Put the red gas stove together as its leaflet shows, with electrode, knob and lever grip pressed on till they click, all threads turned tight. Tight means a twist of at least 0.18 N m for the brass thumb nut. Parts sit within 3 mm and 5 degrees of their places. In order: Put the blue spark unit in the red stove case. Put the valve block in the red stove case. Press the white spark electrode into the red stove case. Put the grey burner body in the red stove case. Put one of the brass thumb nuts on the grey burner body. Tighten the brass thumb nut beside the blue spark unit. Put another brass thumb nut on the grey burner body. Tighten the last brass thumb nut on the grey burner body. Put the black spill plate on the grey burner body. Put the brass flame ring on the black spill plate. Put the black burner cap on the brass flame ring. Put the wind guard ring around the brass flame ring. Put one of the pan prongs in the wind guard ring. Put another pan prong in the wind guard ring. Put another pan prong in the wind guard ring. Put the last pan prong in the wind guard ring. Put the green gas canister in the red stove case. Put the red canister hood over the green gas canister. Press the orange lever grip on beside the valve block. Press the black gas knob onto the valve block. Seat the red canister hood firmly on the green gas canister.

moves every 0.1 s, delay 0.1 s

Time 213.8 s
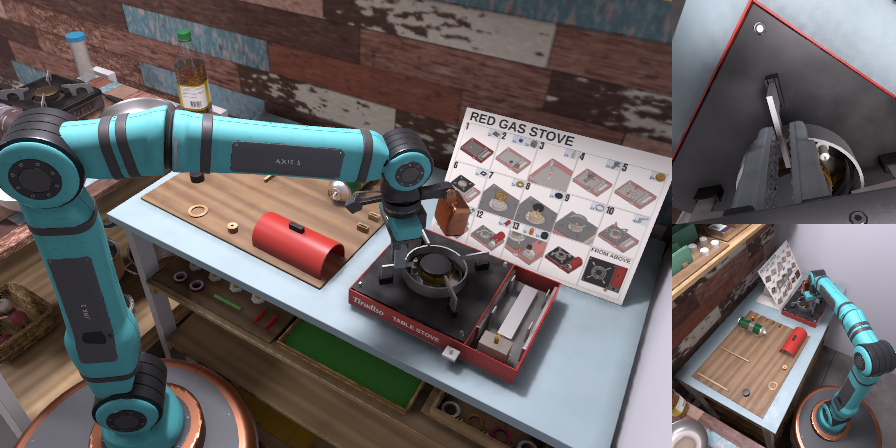C539 R531681444503600500480500598010

R486494569500484500500
R485500577500482501500
R484503579500481501540
R484504580500481501540
R484504580500481501540
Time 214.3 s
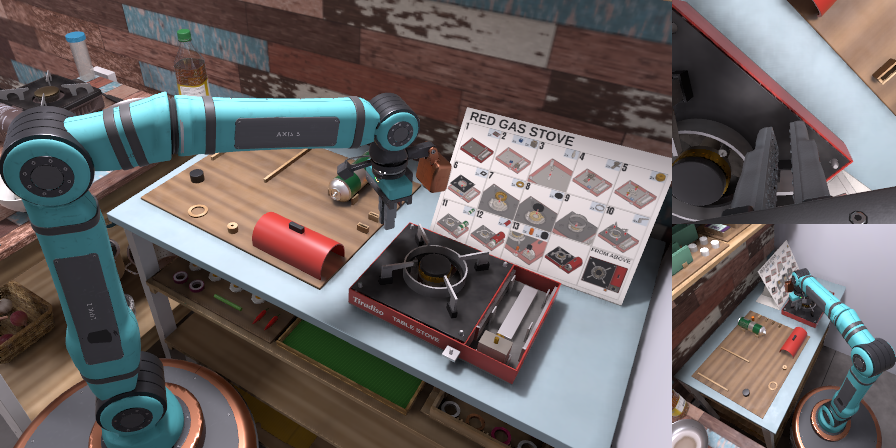C539 R526678470502600500460501592021

R484504581500481501535
R484504581500481501500
R484505581501481501500
R484504580501482501500
R484504581501482501500
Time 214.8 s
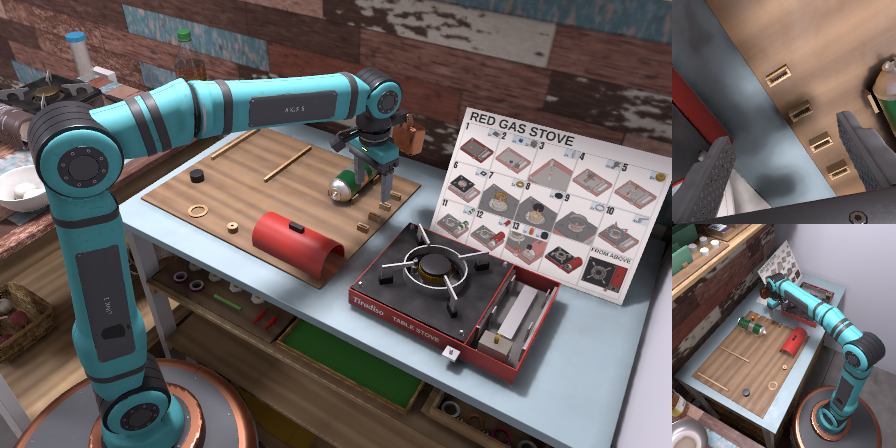C539 R520680502501600499437501578078

R484504578501482500500
R485505574501483500500
R487507561501485500500
R491511545500489501500
R494511528
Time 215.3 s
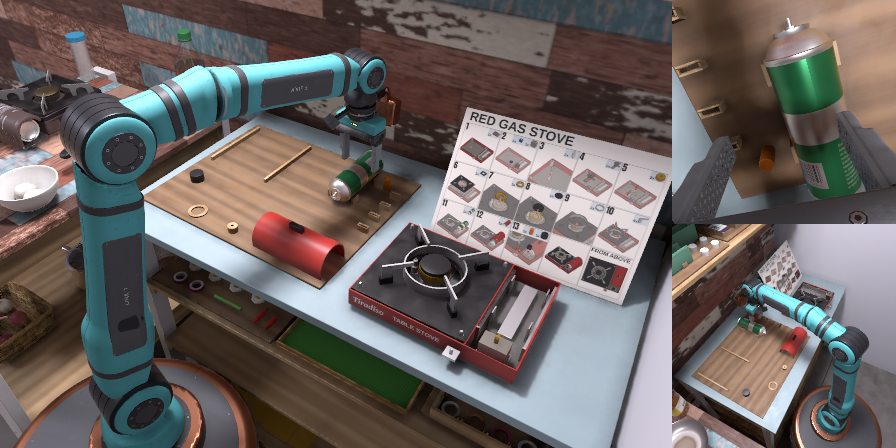C539 R514682532501600500421501561078

R497508514
R498503505501499500500
hold
R499499500
hold
